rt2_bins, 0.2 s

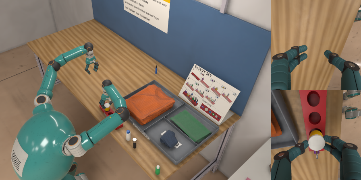R 495 45 87, 0 15 -99, -99 14 2, 33, tips 0 -25 145, 12 26 146, -12 25 146. L 580 364 181, 0 0 -100, -99 -11 0, 42, tips 0 30 146, 12 -29 147, -12 -29 147. Base. Camera -203 -1139 1488, 47 57 -68, 77 -64 -1

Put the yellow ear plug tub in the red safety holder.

0 128 127 126 129 128 128 218 128 128 128 128 128 128 128 128 128 128 128 128 128 128 128 171 128 128 128 128 128 128 128 128 128 128 128 128
